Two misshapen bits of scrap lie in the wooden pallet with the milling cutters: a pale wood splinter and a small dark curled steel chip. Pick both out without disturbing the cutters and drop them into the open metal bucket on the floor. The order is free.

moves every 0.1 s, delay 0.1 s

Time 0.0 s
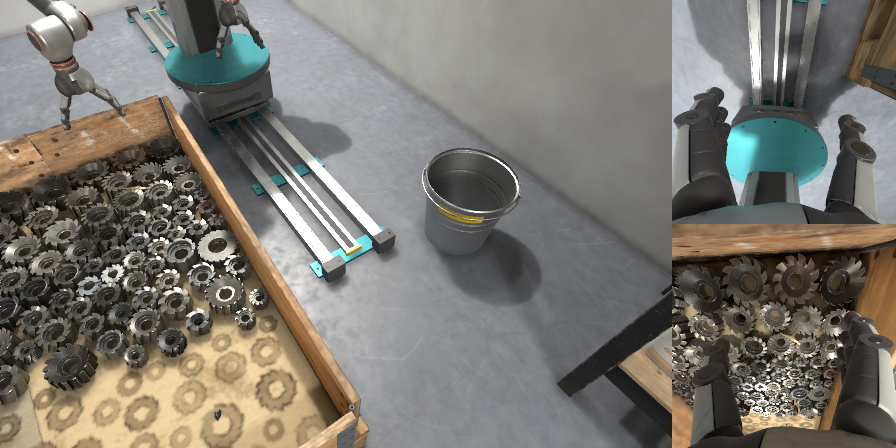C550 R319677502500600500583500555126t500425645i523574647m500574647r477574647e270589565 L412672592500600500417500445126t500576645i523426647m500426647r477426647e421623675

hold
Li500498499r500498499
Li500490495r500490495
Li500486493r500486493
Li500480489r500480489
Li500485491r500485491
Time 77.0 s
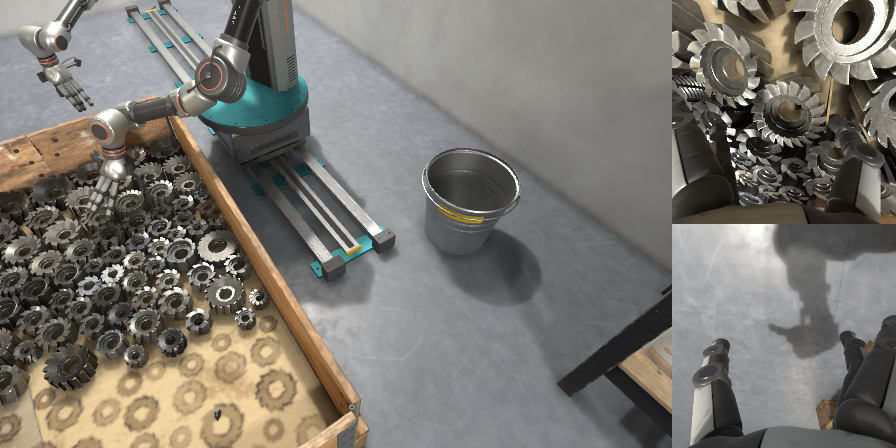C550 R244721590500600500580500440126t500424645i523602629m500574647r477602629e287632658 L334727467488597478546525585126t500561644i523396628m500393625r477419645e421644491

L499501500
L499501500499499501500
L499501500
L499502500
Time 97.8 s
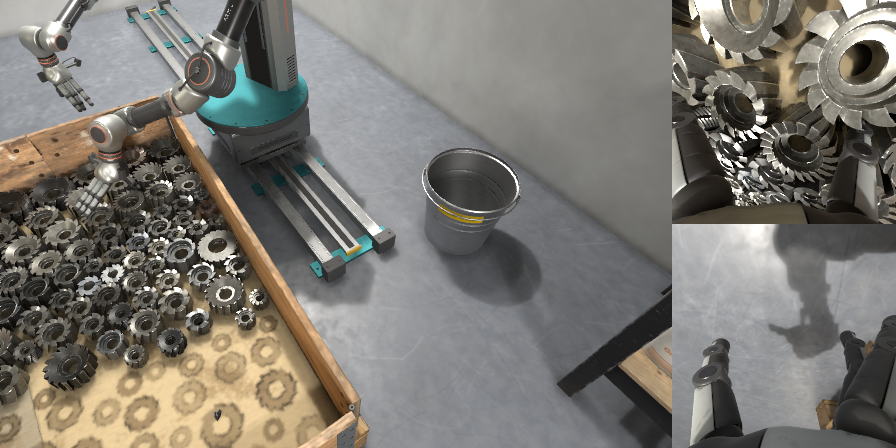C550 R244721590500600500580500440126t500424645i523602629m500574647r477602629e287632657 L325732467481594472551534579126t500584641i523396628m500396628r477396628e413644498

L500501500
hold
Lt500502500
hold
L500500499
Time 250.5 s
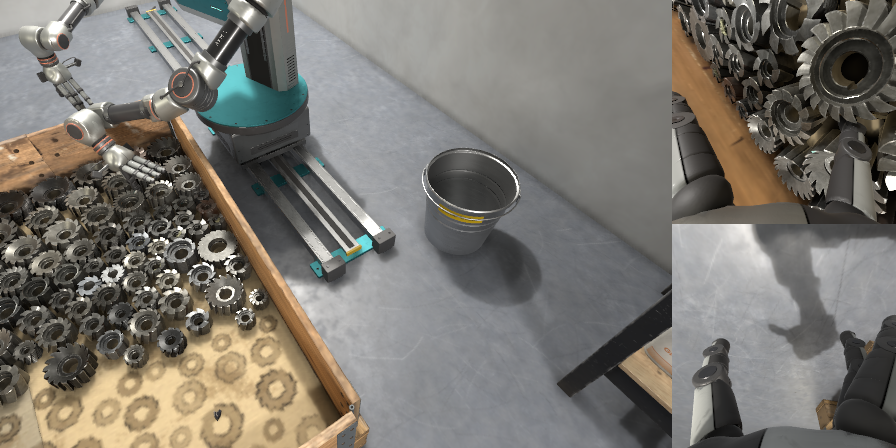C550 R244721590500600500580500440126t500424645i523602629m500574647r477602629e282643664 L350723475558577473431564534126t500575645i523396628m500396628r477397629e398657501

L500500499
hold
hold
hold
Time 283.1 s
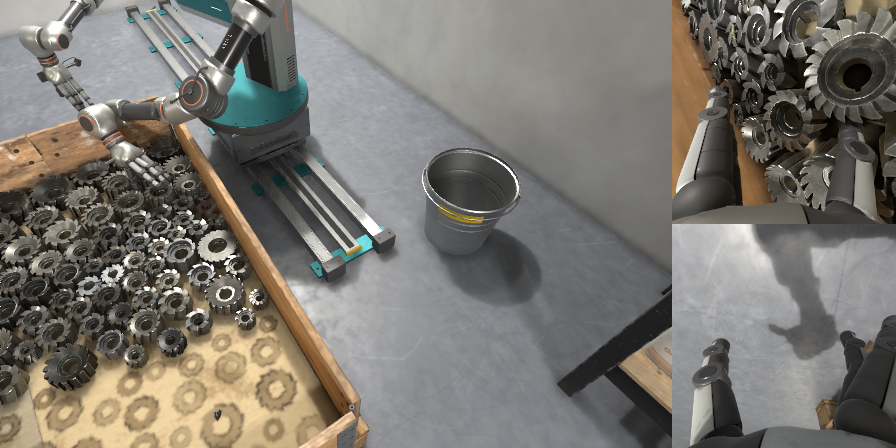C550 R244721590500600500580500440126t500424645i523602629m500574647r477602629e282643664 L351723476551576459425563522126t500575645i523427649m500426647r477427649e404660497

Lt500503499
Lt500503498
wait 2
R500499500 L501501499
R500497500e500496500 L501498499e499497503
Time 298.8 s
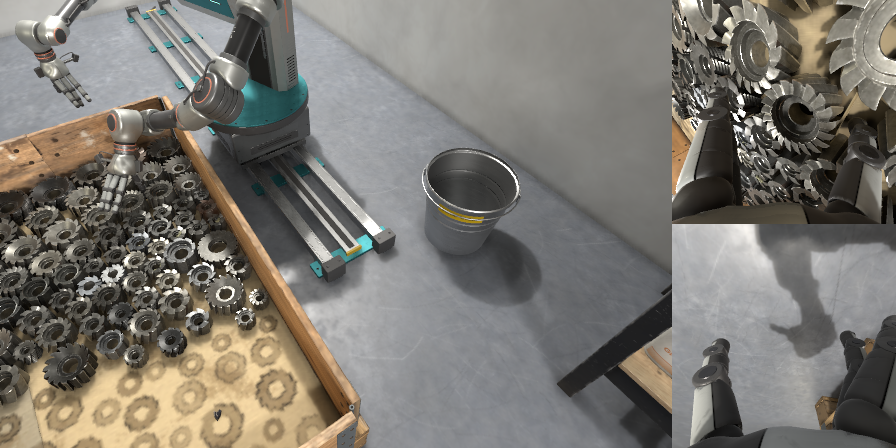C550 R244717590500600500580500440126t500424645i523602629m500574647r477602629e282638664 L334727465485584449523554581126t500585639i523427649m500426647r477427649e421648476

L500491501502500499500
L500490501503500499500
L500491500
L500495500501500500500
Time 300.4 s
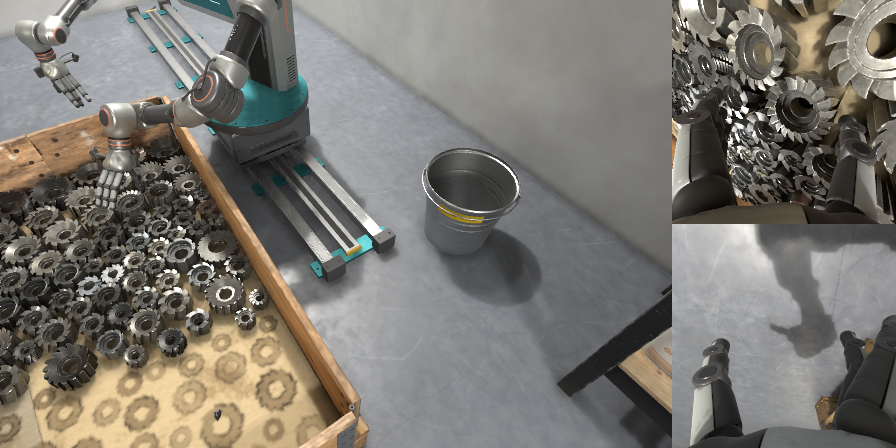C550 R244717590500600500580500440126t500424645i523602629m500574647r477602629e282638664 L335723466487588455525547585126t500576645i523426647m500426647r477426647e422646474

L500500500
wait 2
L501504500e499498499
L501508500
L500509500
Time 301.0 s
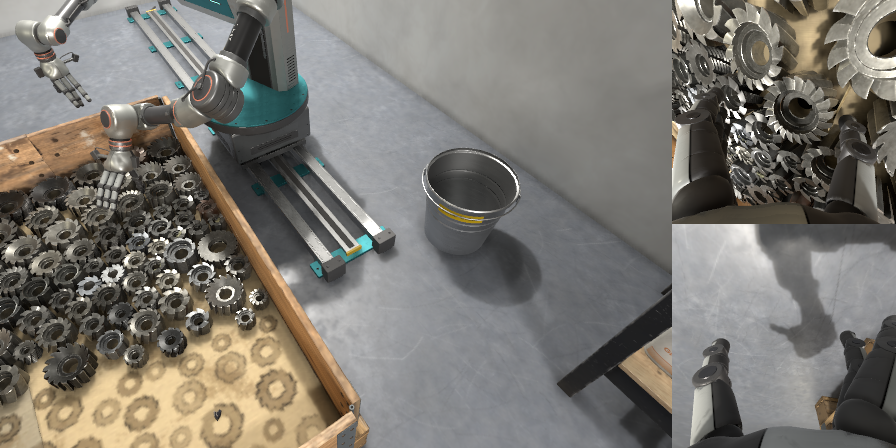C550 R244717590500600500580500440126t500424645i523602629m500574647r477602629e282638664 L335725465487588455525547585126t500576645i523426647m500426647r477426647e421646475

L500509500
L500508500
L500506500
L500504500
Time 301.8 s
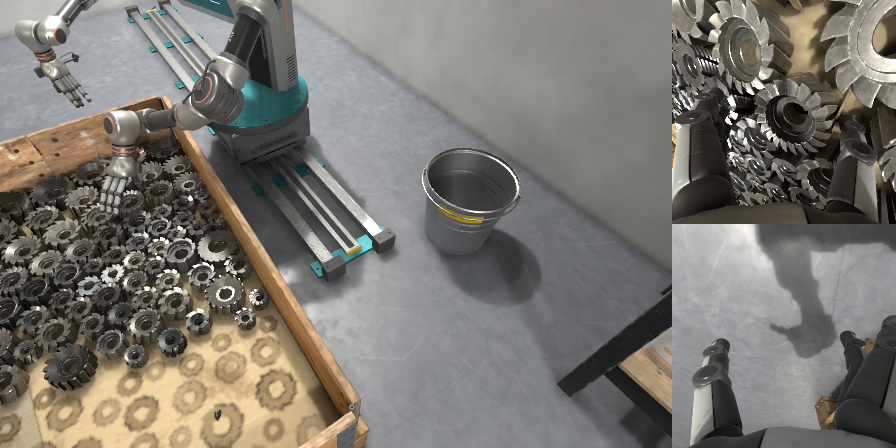C550 R244717590500600500580500440126t500424645i523602629m500574647r477602629e282638664 L335729465487588455525547585126t500576645i523426647m500426647r477426647e421647476

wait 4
L500500499
hold
L499500499
hold
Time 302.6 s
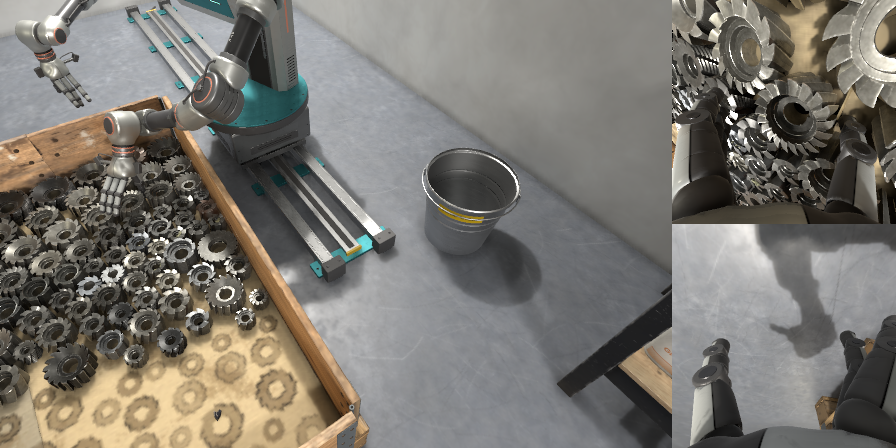C550 R244717590500600500580500440126t500424645i523602629m500574647r477602629e282638664 L335729465487588455525547585126t500576645i523426647m500426647r477426647e421647476

hold
hold
hold
L500500499
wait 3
Lt500499501
hold
hold
Lt500498501
hold
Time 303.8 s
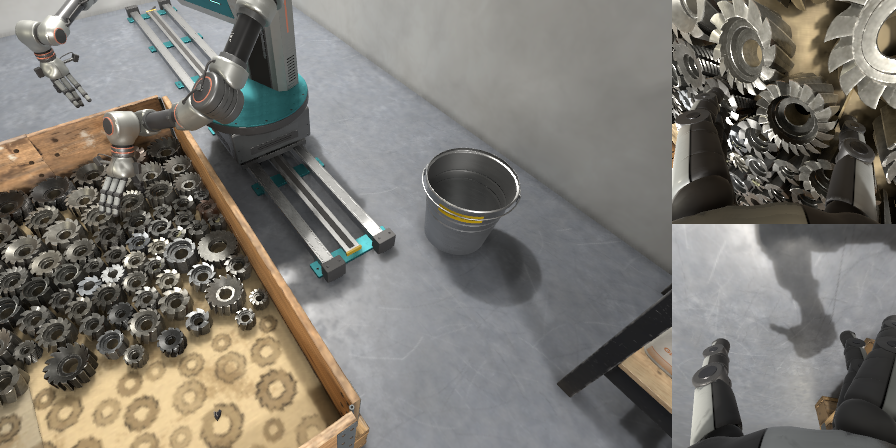C550 R244717590500600500580500440126t500424645i523602629m500574647r477602629e282638664 L335729465487588455525547585126t500576645i523426647m500426647r477426647e421647476

hold
L500500499
hold
hold
Lt500498501
hold
hold
Lt500497501
L500500499
Lt500497500
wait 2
Lt500497501
L499499499
hold
Lt500496502
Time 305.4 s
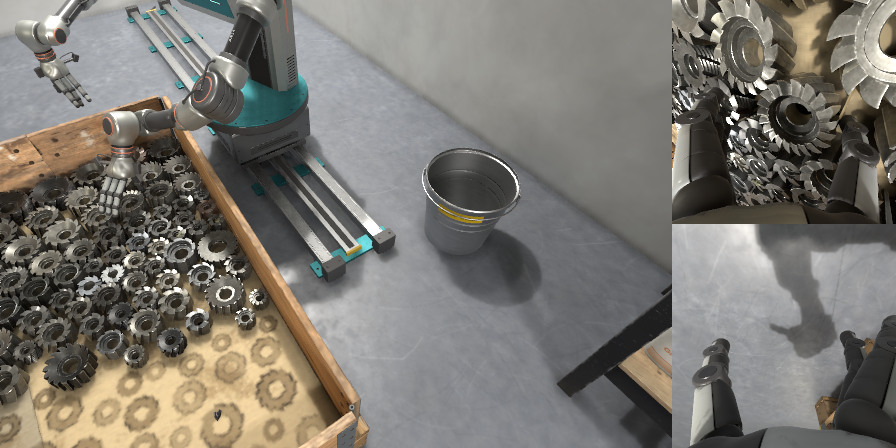C550 R244717590500600500580500440126t500424645i523602629m500574647r477602629e282638664 L335729464487588455525547585126t500576644i523426647m500426647r477426647e421647476

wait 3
L500499500
Lt500496503
L500498499
hold
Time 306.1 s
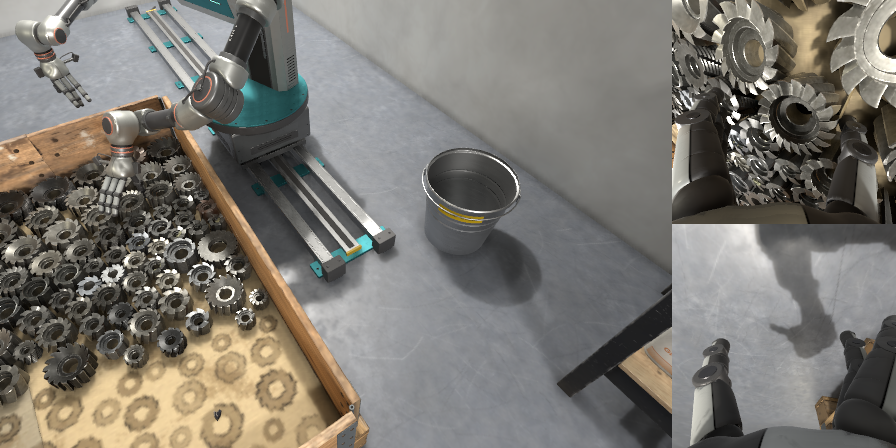C550 R244717590500600500580500440126t500424645i523602629m500574647r477602629e282638664 L335728464487588455525547585126t500576645i523426647m500426647r477426647e421647476

Lt500495502
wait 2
L500500500t500495501
L500499500
L500498500
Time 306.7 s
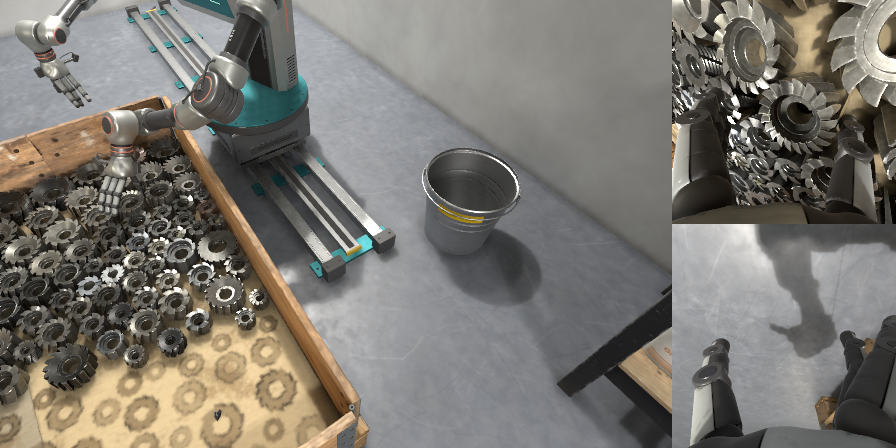C550 R244717590500600500580500440126t500424645i523602629m500574647r477602629e282638664 L335728464487588455525547585126t500576645i523426647m500426647r477426647e421647476

hold
L499499499
hold
hold
hold
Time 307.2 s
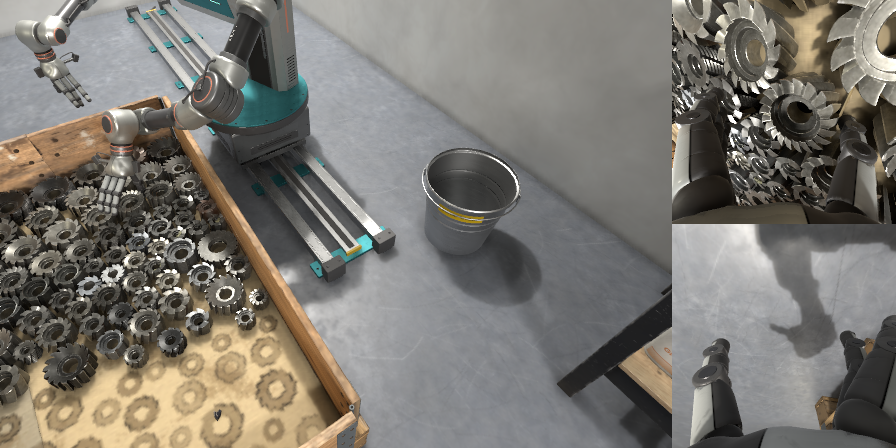C550 R244717590500600500580500440126t500424645i523602629m500574647r477602629e282638664 L335728464487588455525547585126t500575645i523426647m500426647r477426647e421647476

L500499500
Lt500497502
L500498500
hold
Lt500497501
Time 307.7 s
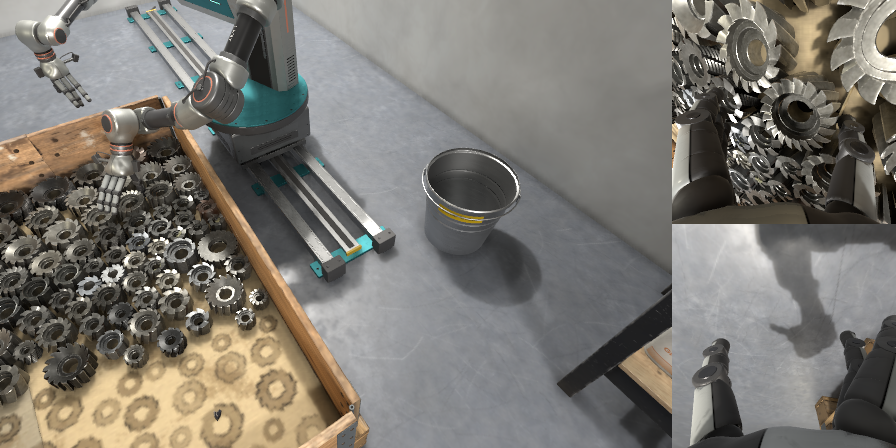C550 R244717590500600500580500440126t500424645i523602629m500574647r477602629e282638664 L335727465487588455525547585126t500574645i523426647m500426647r477426647e421647475

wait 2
L500499499
Lt500499501
L499499499t500499500
hold
L500499500
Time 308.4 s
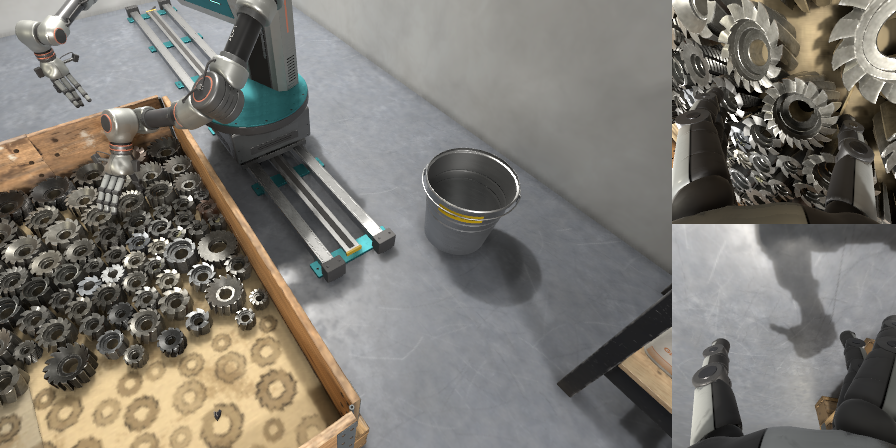C550 R244717590500600500580500440126t500424645i523602629m500574647r477602629e282638664 L335726464487588455525547585126t500575645i523426647m500426647r477426647e421646475

Lt500499500
hold
Lt500501500
hold
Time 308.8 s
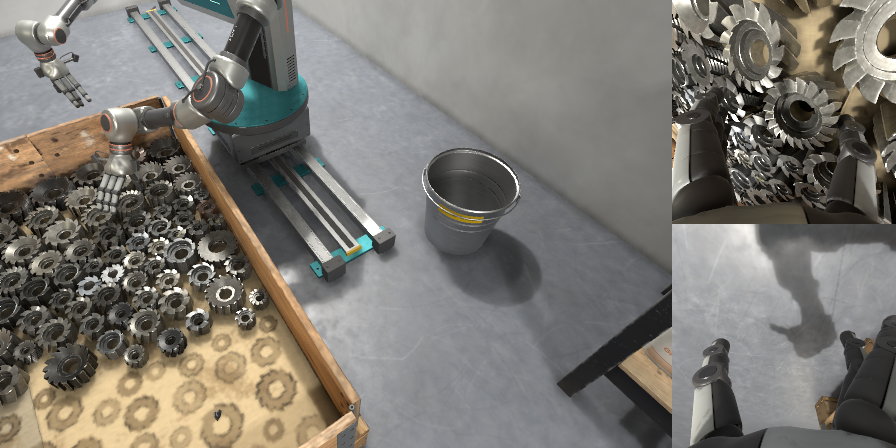C550 R244717590500600500580500440126t500424645i523602629m500574647r477602629e282638664 L335726464487588455525547585126t500574645i523426647m500426647r477426647e421646475

hold
Lt500501500
hold
L501499501
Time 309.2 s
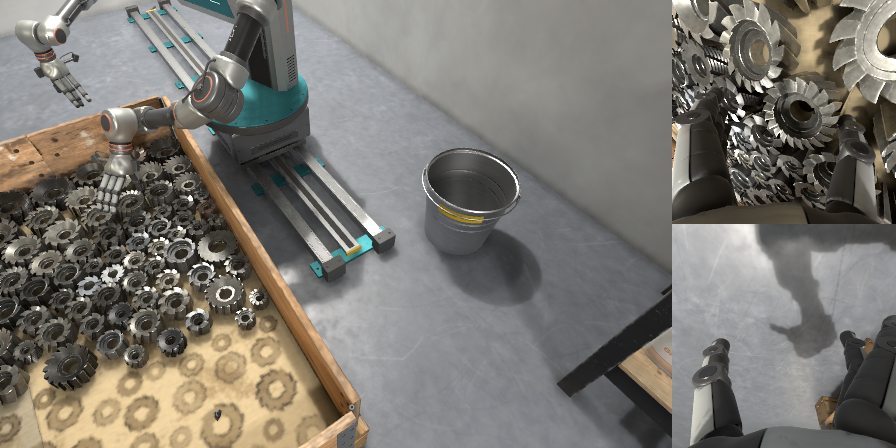C550 R244717590500600500580500440126t500424645i523602629m500574647r477602629e282638664 L335726464487588455525547585126t500575645i523426647m500426647r477426647e421646475

L502498502
L504498502500497499500
L507498501499495499500
L509498501498494499500
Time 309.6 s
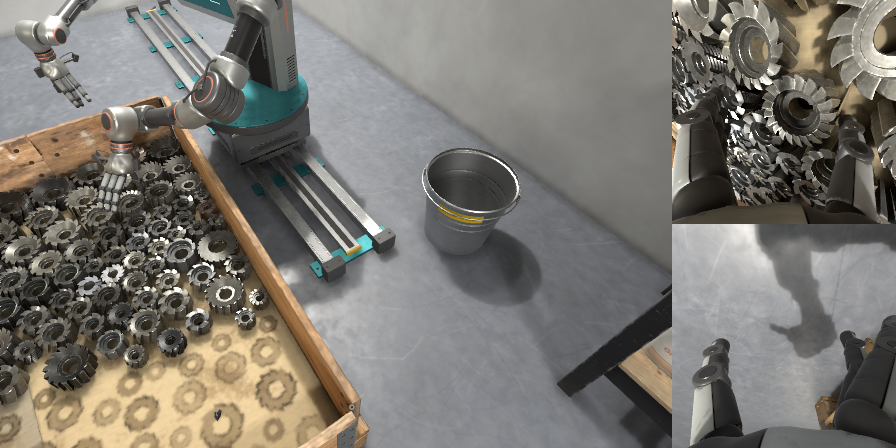C550 R244717590500600500580500440126t500424645i523602629m500574647r477602629e282638664 L336725465489588455523547585126t500576645i523426647m500426647r477426647e422647475

L509499499497493499500
L508502499498494498500
L506504499499495498500e497500501
L503504499
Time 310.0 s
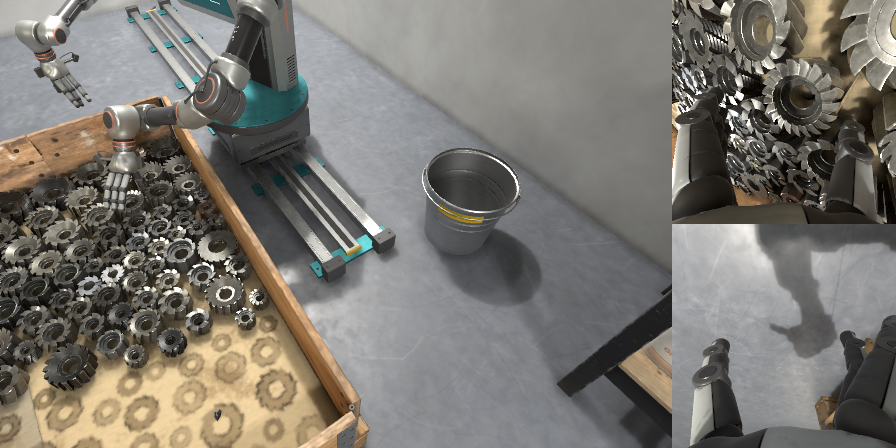C550 R244717590500600500580500440126t500424645i523602629m500574647r477602629e282638664 L340725465494587451516549586126t500576645i523426647m500426647r477426647e422648476

L501503499
L501502500
hold
hold
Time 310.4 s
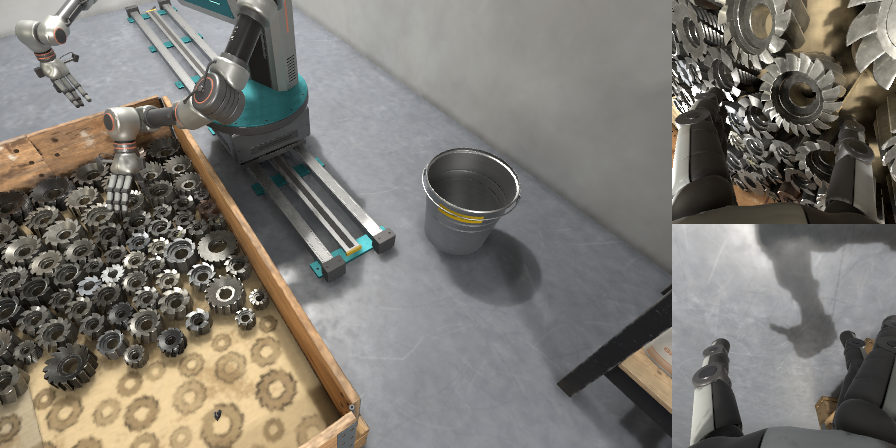C550 R244717590500600500580500440126t500424645i523602629m500574647r477602629e282639664 L340727464496587451514549586126t500576645i523426647m500426647r477426647e421648476

L501502499501497500500
L502503499503494501500
L503504498503493501500
L504505498503494501500
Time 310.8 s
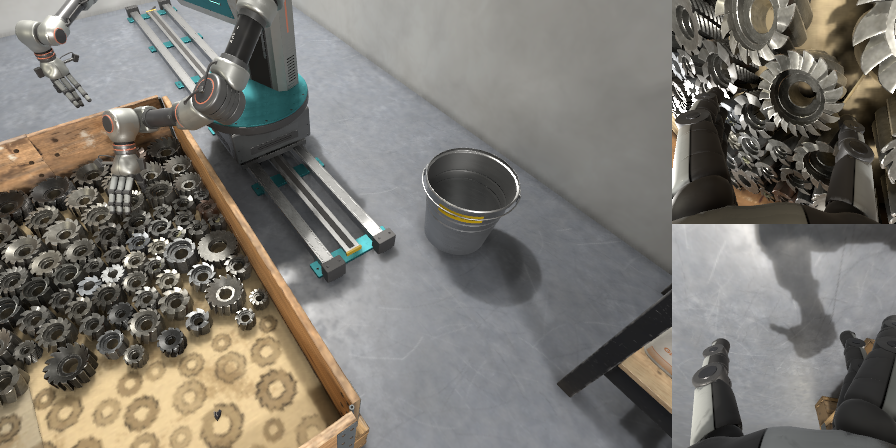C550 R244717590500600500580500440126t500424645i523602629m500574647r477602629e282639664 L341728464498588453509547588126t500576645i523426647m500426647r477426647e421648476

L503505498503495502500
L503504498502495502500
L502503499
L501502500
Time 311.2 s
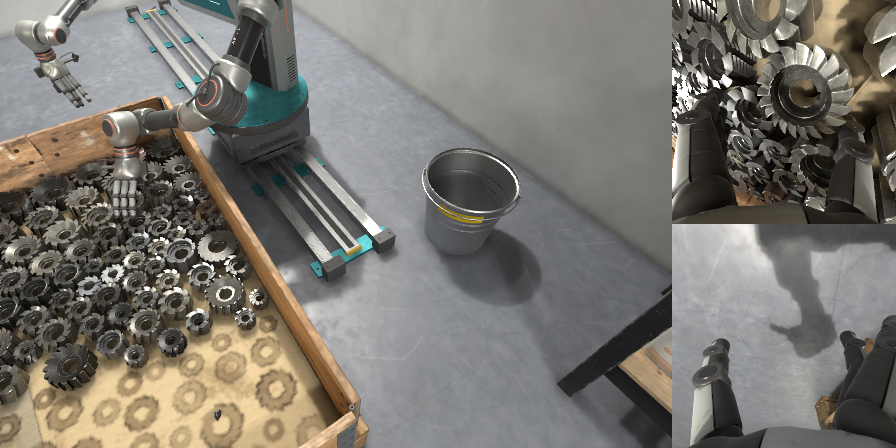C550 R244717590500600500580500440126t500424645i523602629m500574647r477602629e282639664 L343730463500590456501544590126t500576645i523426647m500426647r477426647e423650477

L500501500
L500501500
hold
hold
L499500500501500498500
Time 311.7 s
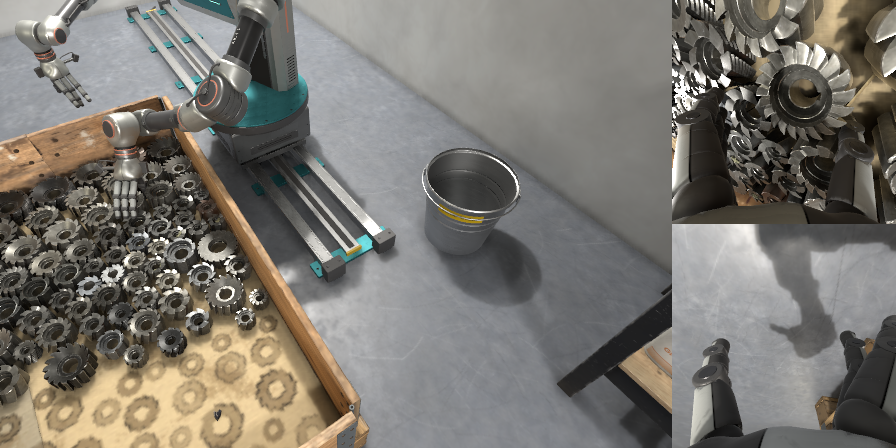C550 R244717590500600500580500440126t500424645i523602629m500574647r477602629e282639664 L343730463500590456501544590126t500576645i523426647m500426647r477426647e423650477

L498500500501500496500
L499500500500500497500
hold
L500500500
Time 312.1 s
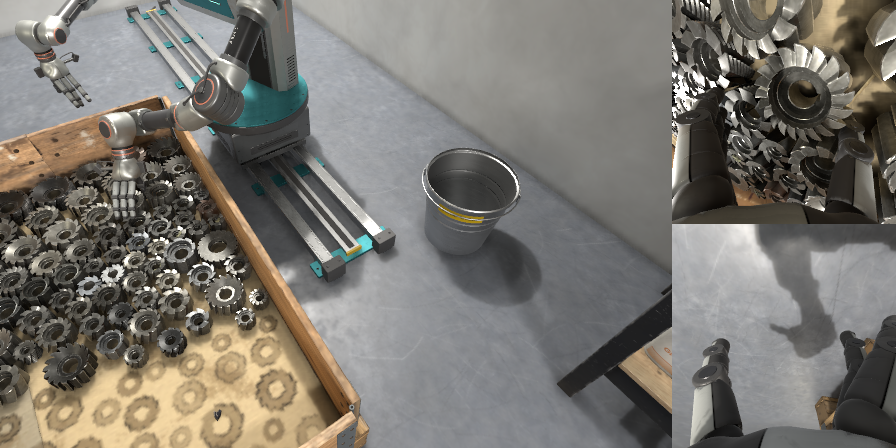C550 R244717590500600500580500440126t500424645i523602629m500574647r477602629e282639664 L342730463503590457502543590126t500576645i523426647m500426647r477426647e420650478

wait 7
L500501500
hold
hold
hold
hold
L500500499
hold
L500500498
hold
hold
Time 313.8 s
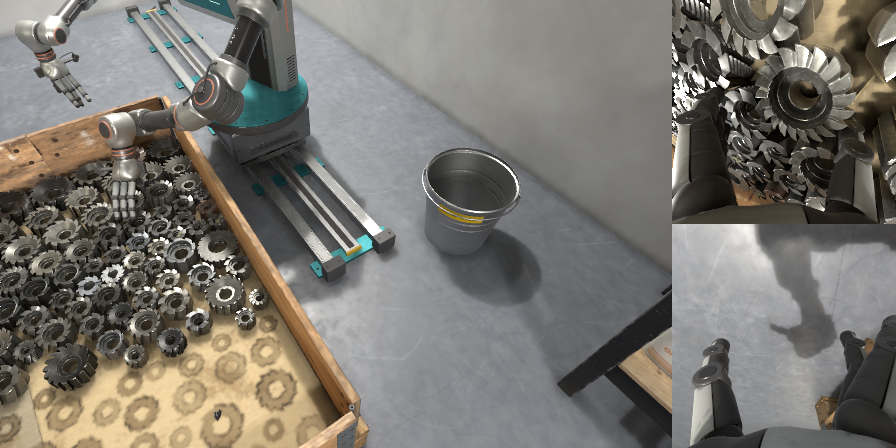C550 R244717590500600500580500440126t500424645i523602629m500574647r477602629e282639664 L342730463503590457502543590126t500576645i523426647m500426647r477426647e420649478

hold
hold
hold
L500500499
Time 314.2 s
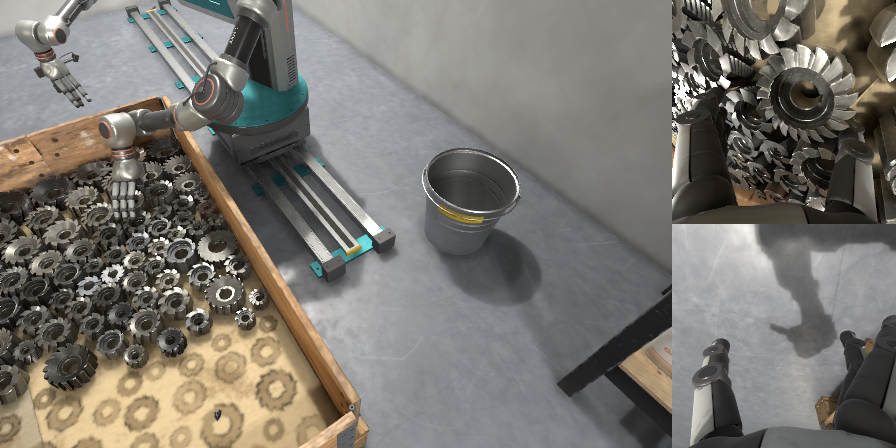C550 R244717590500600500580500440126t500424645i523602629m500574647r477602629e282639664 L342730463503590457502543590126t500576645i523426647m500426647r477426647e420649478

hold
hold
hold
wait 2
L500500499t500499499
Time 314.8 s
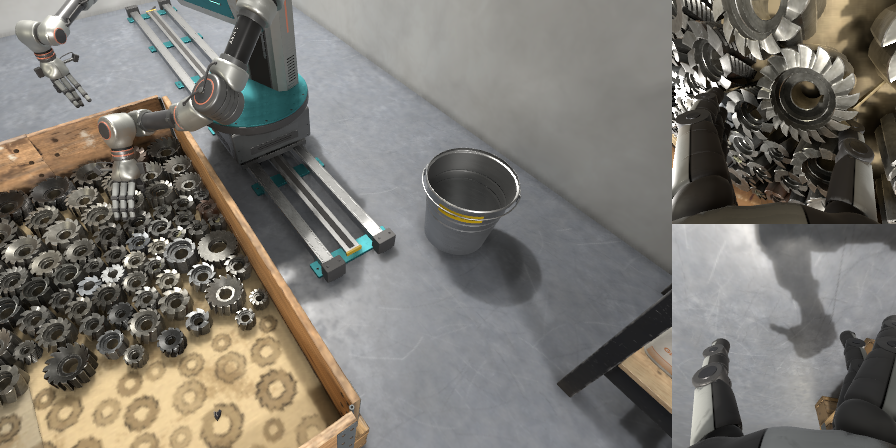C550 R244717590500600500580500440126t500424645i523602629m500574647r477602629e282639664 L342730462503590457502543590126t500576645i523426647m500426647r477426647e420649478

hold
hold
hold
hold
Lt500500501
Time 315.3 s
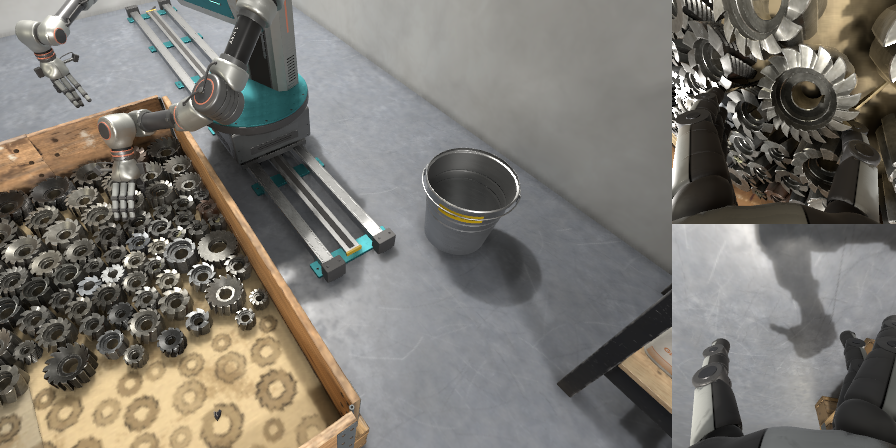C550 R244717590500600500580500440126t500424645i523602629m500574647r477602629e282639664 L342730462503590457502543590126t500576644i523426647m500426647r477426647e420649478

hold
hold
Lt500499501
hold
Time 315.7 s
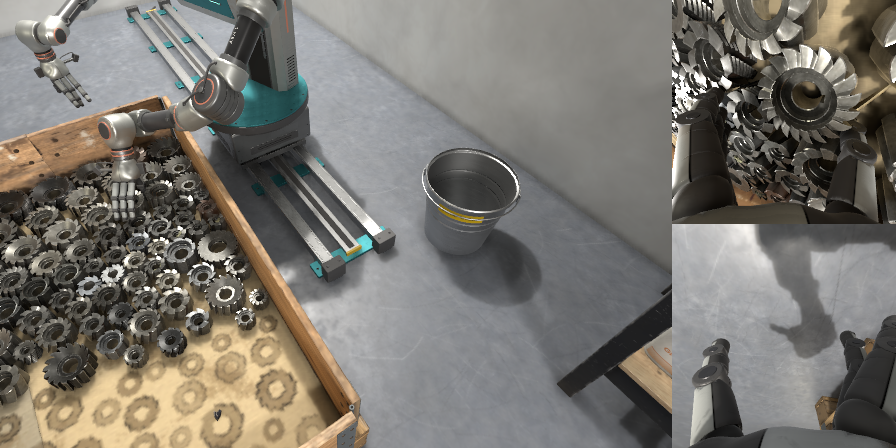C550 R244717590500600500580500440126t500424645i523602629m500574647r477602629e282639664 L342730462503590457502543590126t500576645i523426647m500426647r477426647e420649478

L500500499
hold
Lt500498501
hold
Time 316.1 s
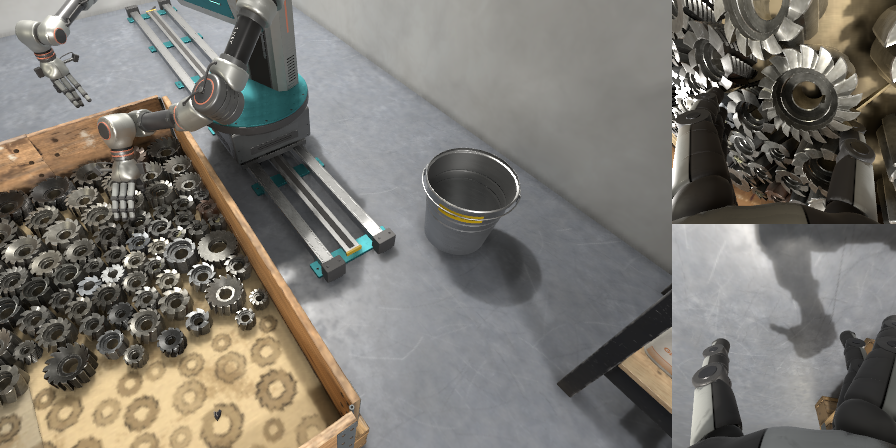C550 R244717590500600500580500440126t500424645i523602629m500574647r477602629e282639664 L342730462503590457502543590126t500577645i523426647m500426647r477426647e420649478

hold
hold
hold
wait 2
L499499499
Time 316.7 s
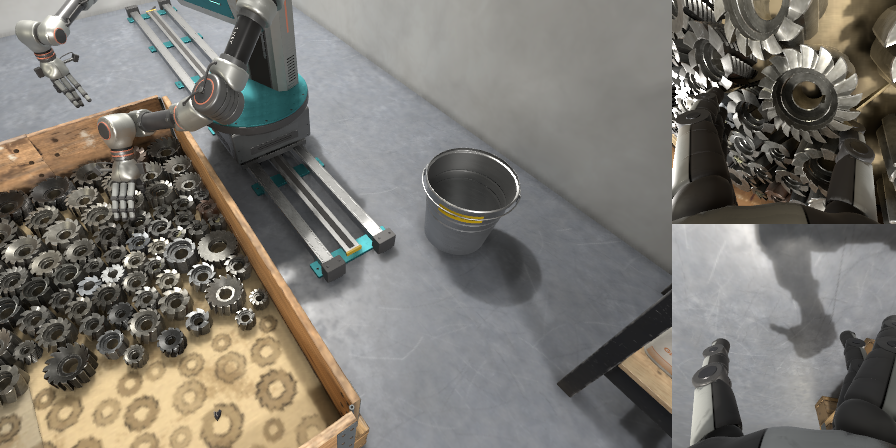C550 R244717590500600500580500440126t500424645i523602629m500574647r477602629e282639664 L342730462503590457502543590126t500576645i523426647m500426647r477426647e420649478

Lt500497501
hold
hold
hold
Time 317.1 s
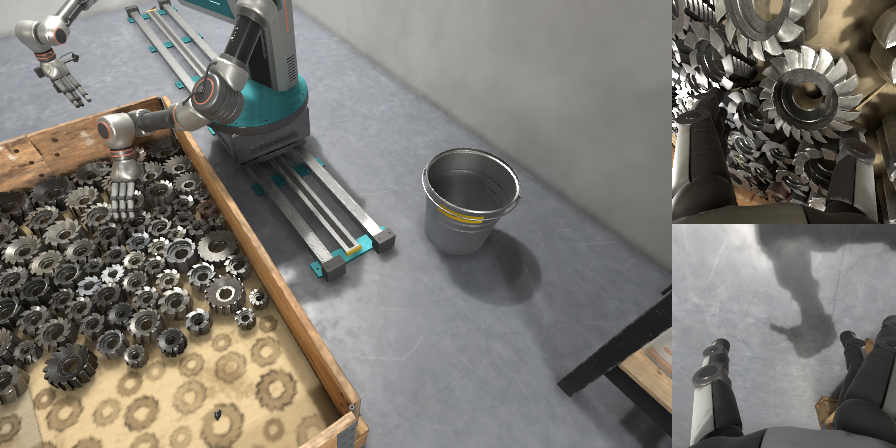C550 R244717590500600500580500440126t500424645i523602629m500574647r477602629e282639664 L342730462503590457502543590126t500576645i523426647m500426647r477426647e420649478

L499499500t500497501
L499498500
hold
L500498500t500497501
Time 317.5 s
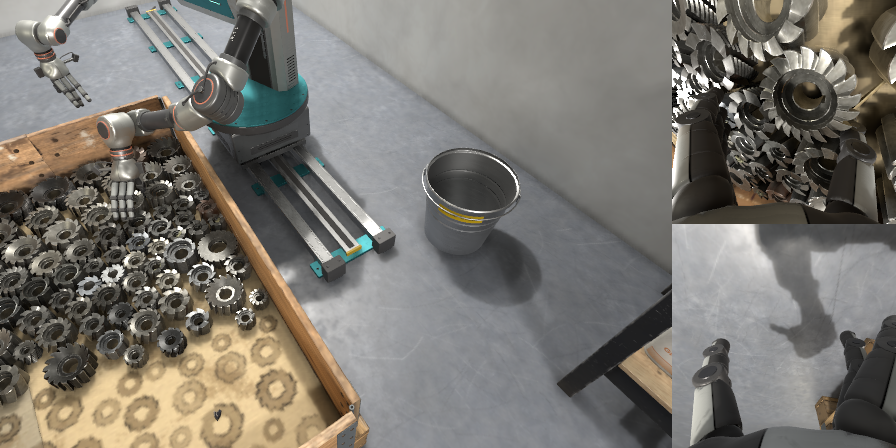C550 R244717590500600500580500440126t500424645i523602629m500574647r477602629e282639664 L342729462503590457503543590126t500576645i523426647m500426647r477426647e420649478

hold
hold
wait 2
Lt500499501
hold
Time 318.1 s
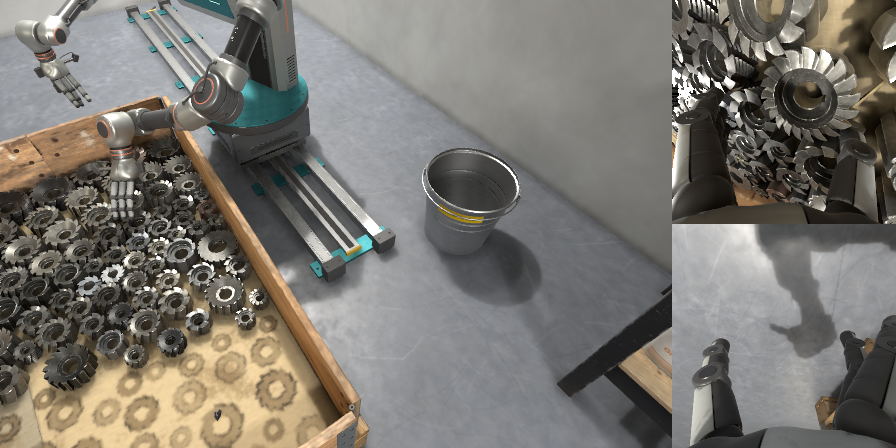C550 R244717590500600500580500440126t500424645i523602629m500574647r477602629e282639664 L342729462503590457502543590126t500575645i523426647m500426647r477426647e420649478

Lt500499500
Lt500499500
L499499499
L499498499
L499498500t500500501
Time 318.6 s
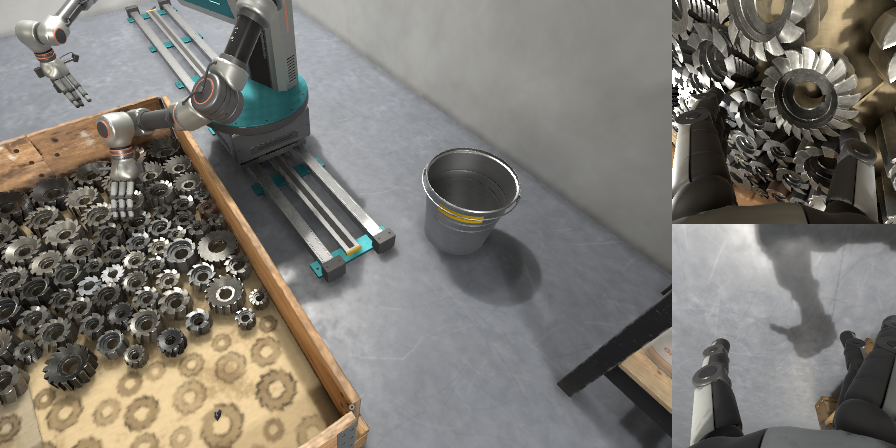C550 R244717590500600500580500440126t500424645i523602629m500574647r477602629e282639664 L342729462503590457502543590126t500575645i523426647m500426647r477426647e420649478

hold
hold
Lt500499500
hold
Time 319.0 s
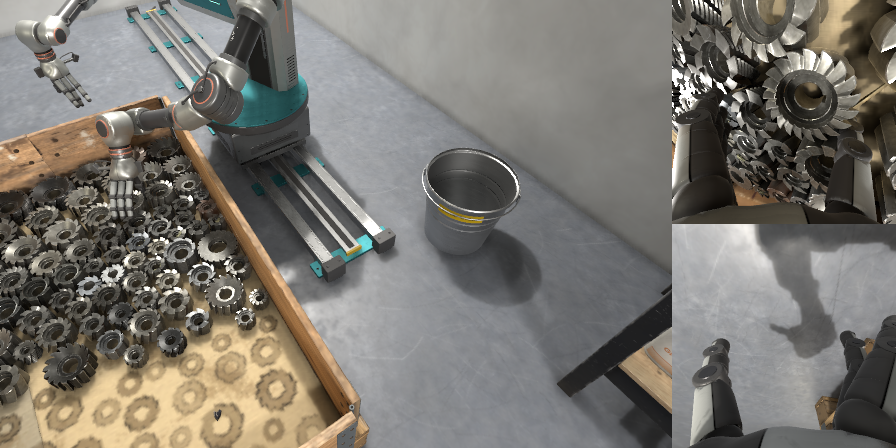C550 R244717590500600500580500440126t500424645i523602629m500574647r477602629e282639664 L342728462503590457502543590126t500576645i523426647m500426647r477426647e420649478

hold
hold
Lt500499500
hold
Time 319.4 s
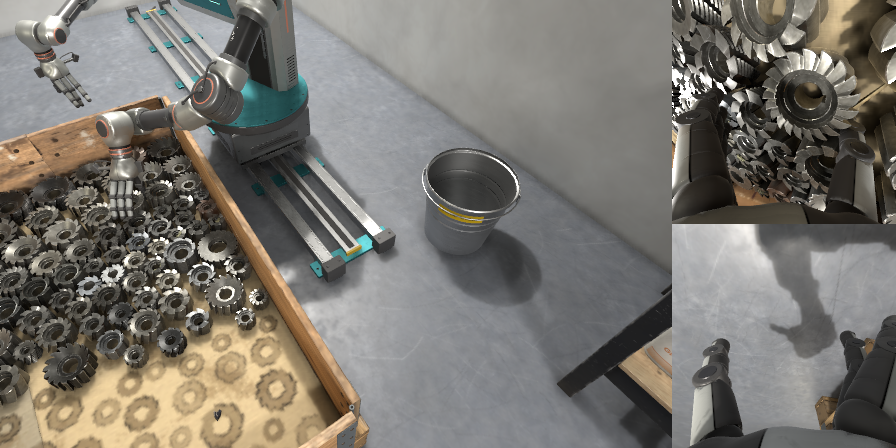C550 R244717590500600500580500440126t500424645i523602629m500574647r477602629e282639664 L342728462503590457502543590126t500576645i523426647m500426647r477426647e420649478

hold
hold
hold
hold
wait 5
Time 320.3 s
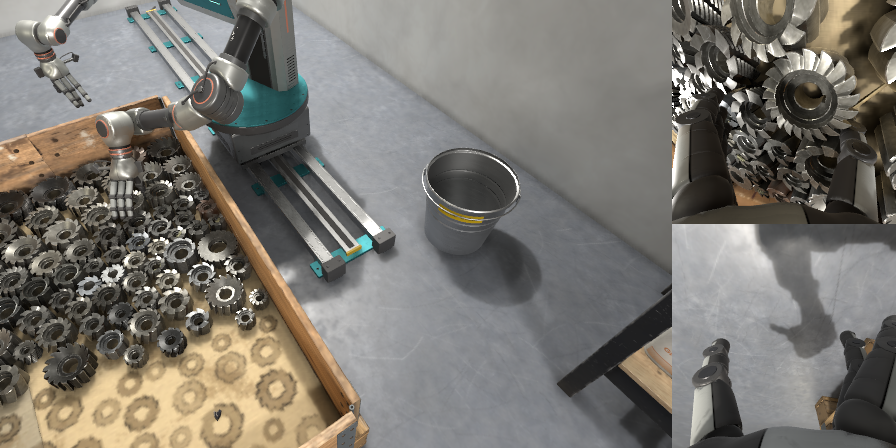C550 R244717590500600500580500440126t500424645i523602629m500574647r477602629e282639664 L342728462503590457502543590126t500576645i523426647m500426647r477426647e420649478

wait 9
Lt500500501
hold
hold
Lt500499500
hold
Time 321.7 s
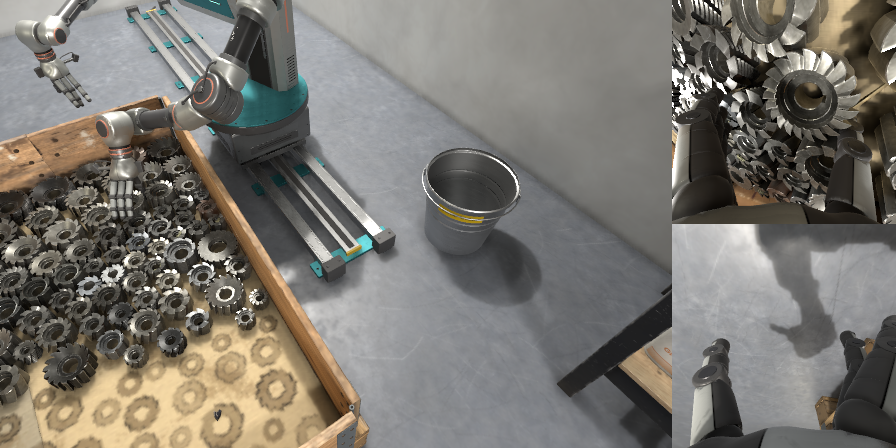C550 R244717590500600500580500440126t500424645i523602629m500574647r477602629e282639664 L342728462503590457502543590126t500576645i523426647m500426647r477426647e420649478

hold
hold
hold
hold
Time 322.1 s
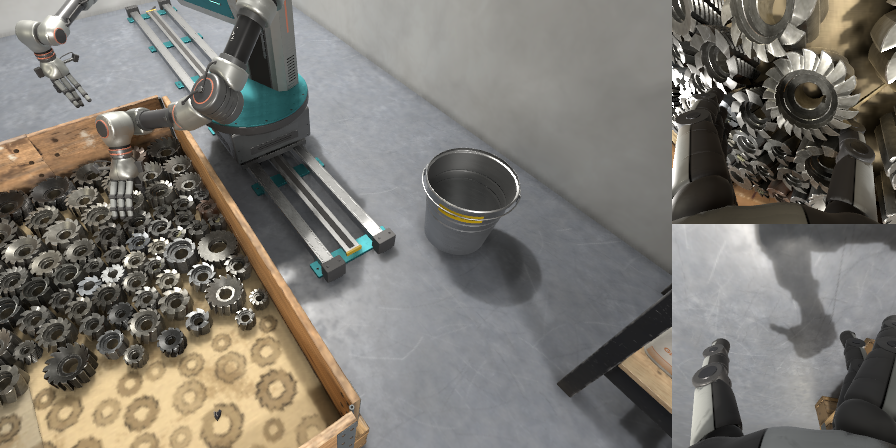C550 R244717590500600500580500440126t500424645i523602629m500574647r477602629e282639664 L342729462503590457502543590126t500576645i523426647m500426647r477426647e420649478

Lt500499500
hold
hold
hold
hold
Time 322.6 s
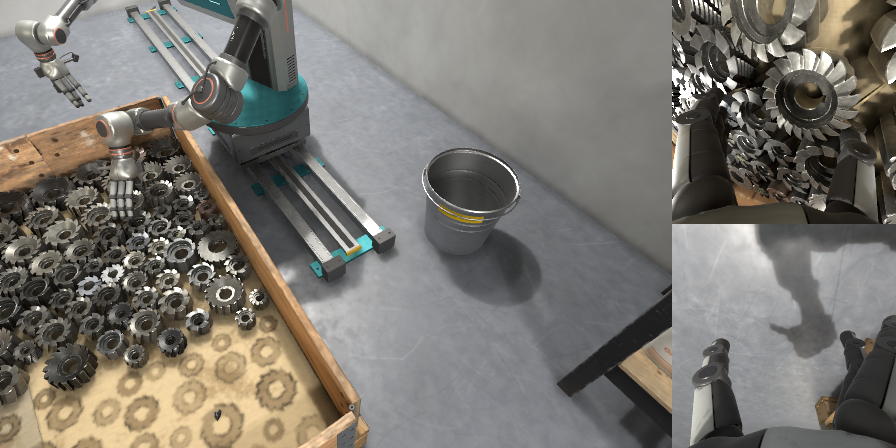C550 R244717590500600500580500440126t500424645i523602629m500574647r477602629e282639664 L342729462503590457502543590126t500576645i523426647m500426647r477426647e420649478

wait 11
Lt500499501
hold
hold
hold
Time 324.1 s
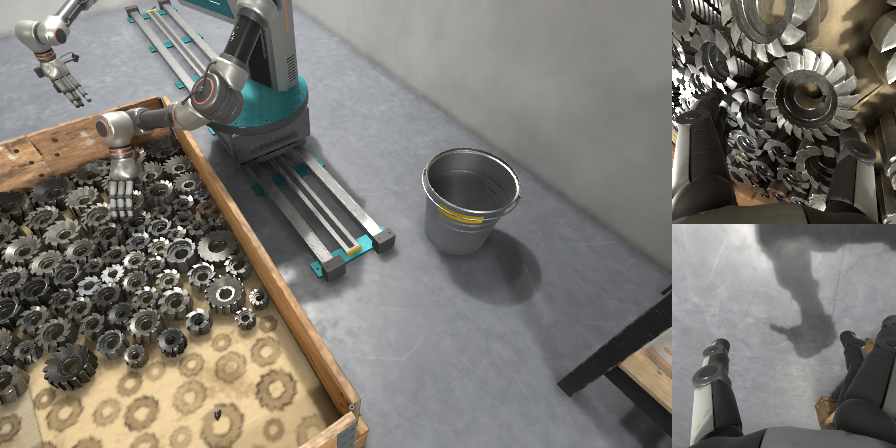C550 R244717590500600500580500440126t500424645i523602629m500574647r477602629e282639664 L342728462503590457502543590126t500576645i523426647m500426647r477426647e420649478

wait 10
Lt500499500
hold
hold
hold
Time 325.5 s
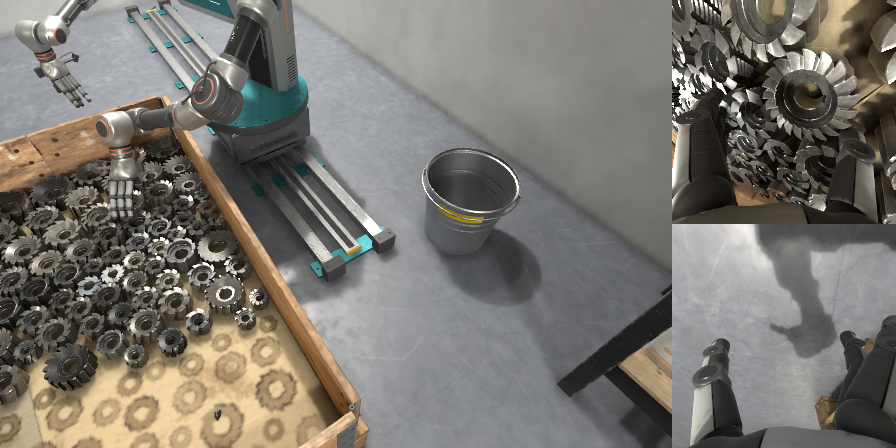C550 R244717590500600500580500440126t500424645i523602629m500574647r477602629e282639664 L342729462503590457502543590126t500576645i523426647m500426647r477426647e420649478

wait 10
Lt500500501
Lt500500501
Lt500499500
Lt500499500
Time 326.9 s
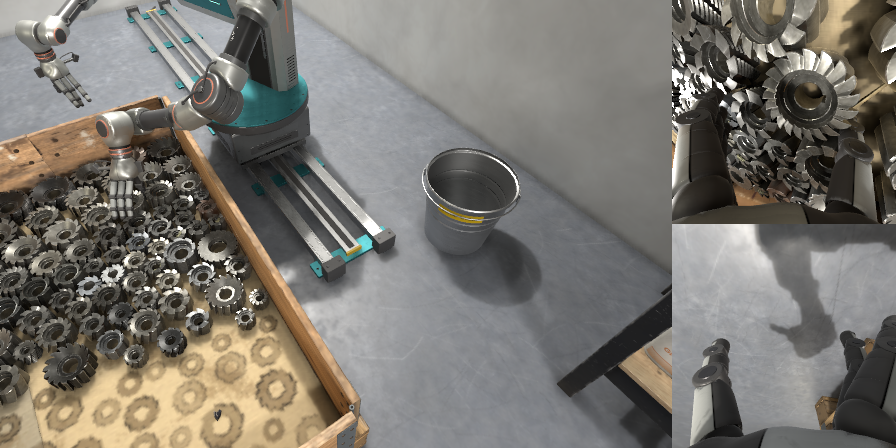C550 R244717590500600500580500440126t500424645i523602629m500574647r477602629e282639664 L342728462503590457502543590126t500577645i523426647m500426647r477426647e420649478

hold
hold
hold
hold
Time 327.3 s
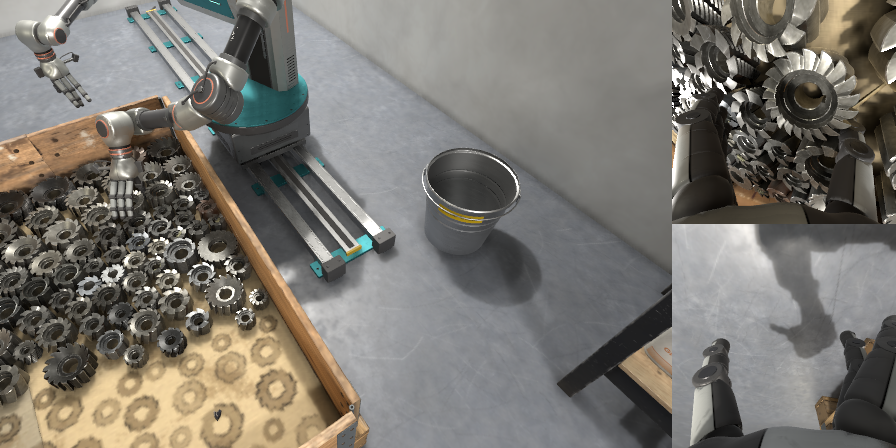C550 R244717590500600500580500440126t500424645i523602629m500574647r477602629e282639664 L342728462503590457502543590126t500576645i523426647m500426647r477426647e420649478

hold
Lt500499500
hold
hold
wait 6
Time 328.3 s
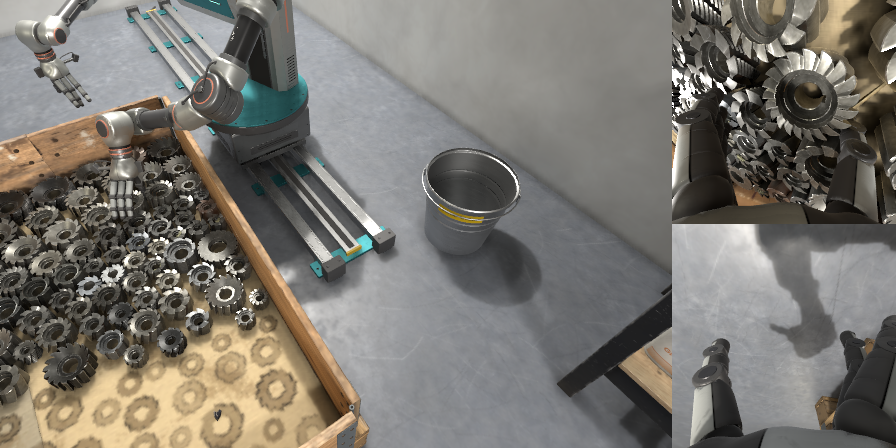C550 R244717590500600500580500440126t500424645i523602629m500574647r477602629e282639664 L342728462503590457502543590126t500576645i523426647m500426647r477426647e420649478

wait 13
Lt500499501
hold
hold
hold
hold
hold
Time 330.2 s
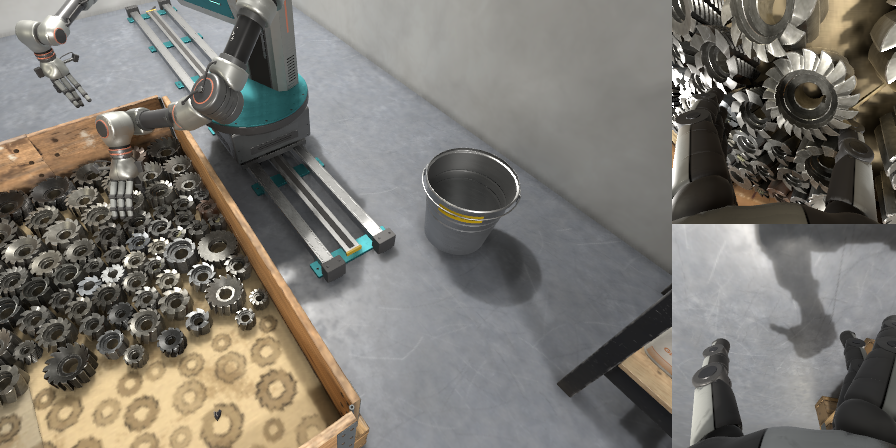C550 R244717590500600500580500440126t500424645i523602629m500574647r477602629e282639664 L342728462503590457502543590126t500576645i523426647m500426647r477426647e420649478

Lt500499500
hold
hold
hold
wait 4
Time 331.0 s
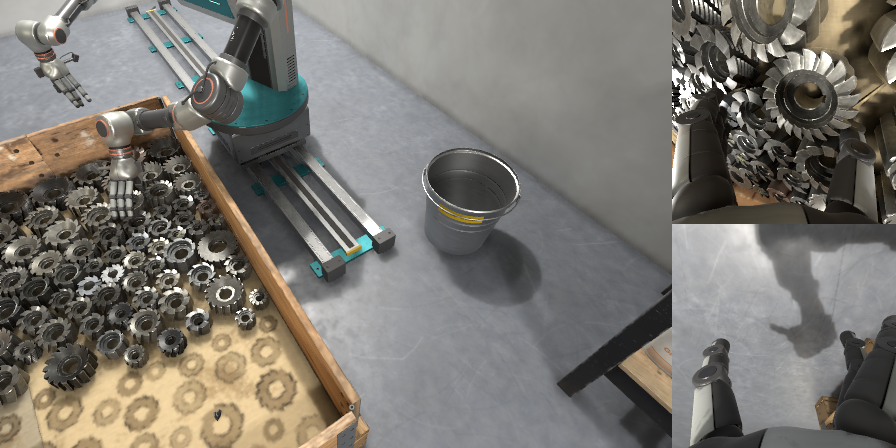C550 R244717590500600500580500440126t500424645i523602629m500574647r477602629e282639664 L342728462503590457502543590126t500576645i523426647m500426647r477426647e420649478

hold
hold
hold
hold
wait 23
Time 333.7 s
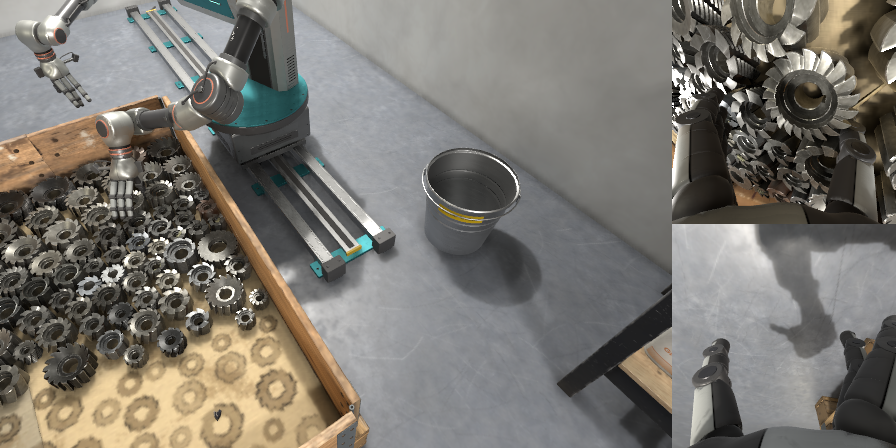C550 R244717590500600500580500440126t500424645i523602629m500574647r477602629e282639664 L342729462503590457502543590126t500576645i523426647m500426647r477426647e420649478

hold
L500500499
hold
L499499499
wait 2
L500500499
